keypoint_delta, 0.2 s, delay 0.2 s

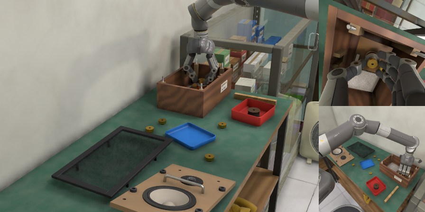R 172 604 1627, 5 100 -1, 98 -5 -21, 34, tips 0 -28 176, 30 23 177, 0 30 178, -30 23 177. Base. Camera 683, 0 41 91, 100 1 0

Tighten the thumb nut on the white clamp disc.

R502500493512500467484500552t500499500i500503501m500499500r500505501 B500500500
